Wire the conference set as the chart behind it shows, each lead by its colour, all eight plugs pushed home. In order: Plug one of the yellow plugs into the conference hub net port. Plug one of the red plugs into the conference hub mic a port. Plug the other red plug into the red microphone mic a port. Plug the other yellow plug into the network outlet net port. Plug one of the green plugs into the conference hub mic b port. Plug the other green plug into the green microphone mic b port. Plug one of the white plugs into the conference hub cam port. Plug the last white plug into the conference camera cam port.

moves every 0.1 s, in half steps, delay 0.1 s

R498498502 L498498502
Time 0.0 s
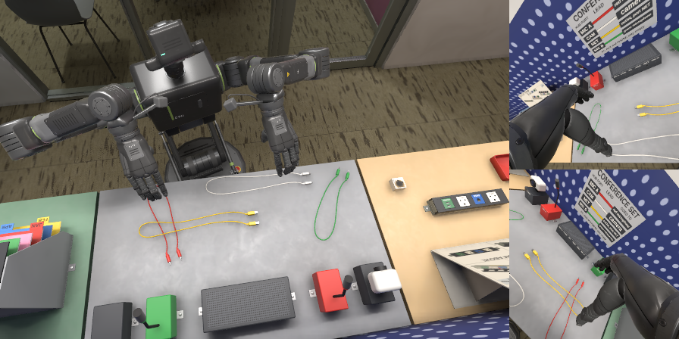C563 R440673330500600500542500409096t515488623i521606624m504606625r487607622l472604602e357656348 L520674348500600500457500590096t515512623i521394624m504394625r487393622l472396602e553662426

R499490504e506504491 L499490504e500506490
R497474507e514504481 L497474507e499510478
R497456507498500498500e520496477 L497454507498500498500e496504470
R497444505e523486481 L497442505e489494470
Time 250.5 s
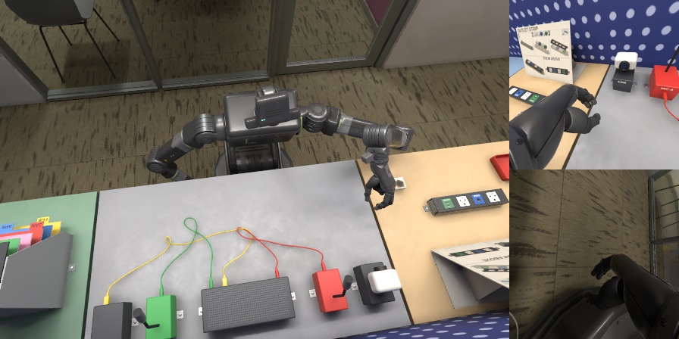C563 R437903402540591512416531545037t515529625i521580626m504580625r491533568l481534560e397786402 L604721334472591468425500566023t517453622i521415626m503415625r491467567l481466560e647728401

R595526410516458499500e594570449
R606514404520454496500e603564437
R611498405521454493500e608550432
R604486414521458493500e605536435
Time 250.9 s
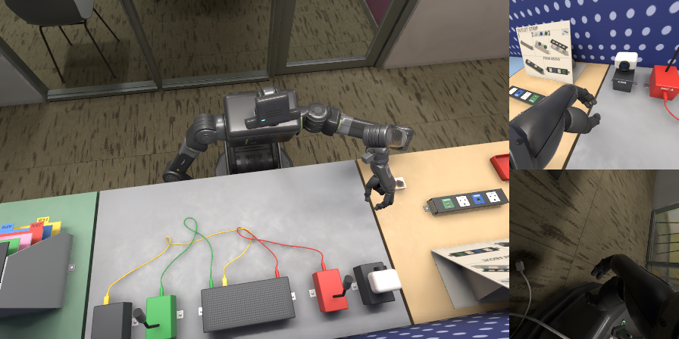C563 R455907385536587534407529523037t515529625i521580626m504580625r491533568l481534560e414799393 L604721334472591468425500566023t517453622i521415626m503415625r491467567l481466560e647728401

R592478431519464494500e592524444
R571478450516472497500e572516456
R545482470510482498500e545508472
R519490486
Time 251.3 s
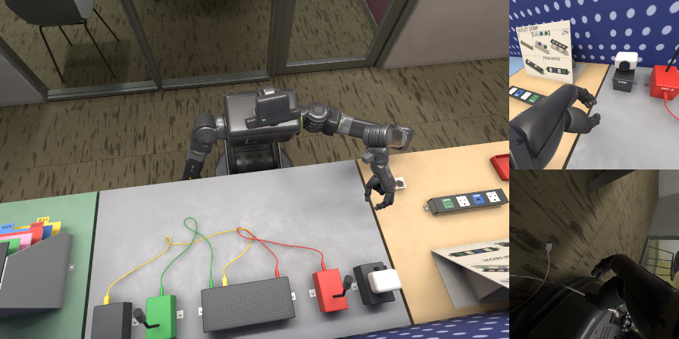C563 R472903373529581552405530505037t515529625i521580626m504580625r491533568l481534560e432804381 L604721334472590468425500566023t517453622i521415626m503415625r491467567l481466560e647728401

hold
hold
hold
R504516511
R508532521502500498500
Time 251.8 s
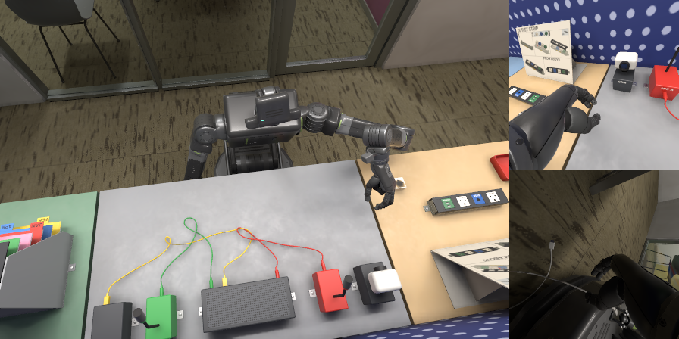C563 R473903372528580553405531504037t515529625i521580626m504580625r491533568l481534560e435805380 L604721334472590468425500566023t517453622i521415626m503415625r491467567l481466560e647728401

R514540530
R512538526
R511530522
R508524517
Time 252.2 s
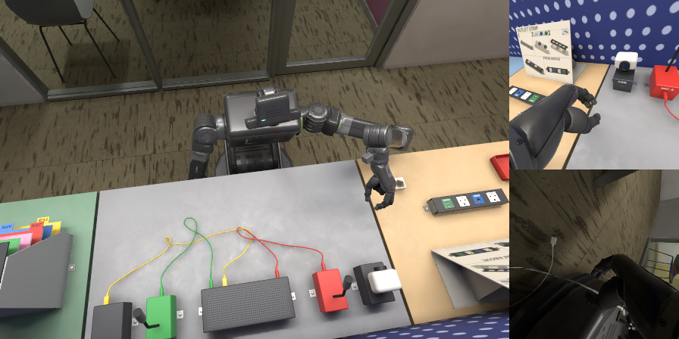C563 R476910377529579553405531504037t515529625i521580626m504580625r491533568l481534560e440807382 L604721334472590468425500566023t517453622i521415626m503415625r491467567l481466560e647728401

R507518513
R505516513
R502510510
R501504504
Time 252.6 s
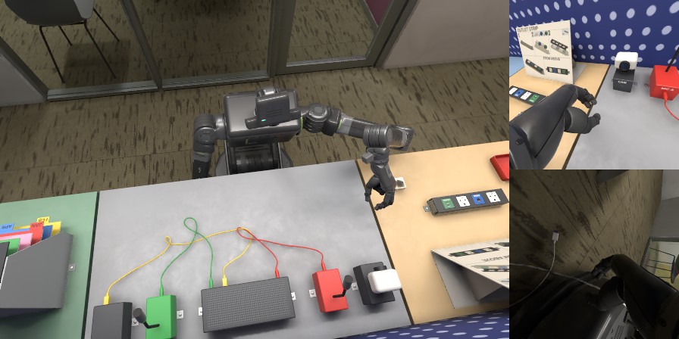C563 R477914380529580553405531504037t515529625i521580626m504580625r491533568l481534560e444808383 L604721334472590468425500566023t517453622i521415626m503415625r491467567l481466560e647728401

hold
hold
hold
Rt502518497i501488500m499489500
Rt503524495i502489501m499487499
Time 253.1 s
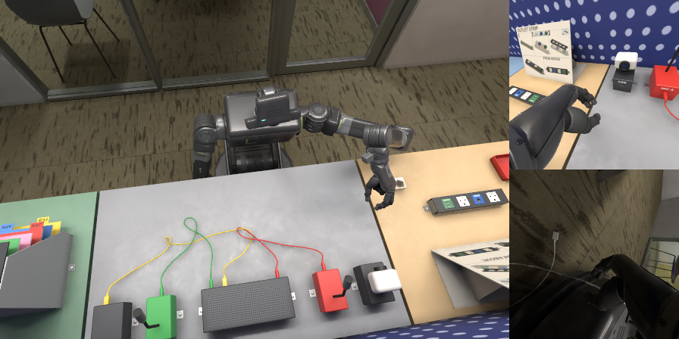C563 R477915380529580553405531504037t515529625i521580626m504580625r491533568l481534560e445809383 L604721334472590468425500566023t517453622i521415626m503415625r491467567l481466560e647728401

Rt503521495i501483497m500483495
Ri500483495m501484493
Ri499483495m501484492
Ri498484494m501486492
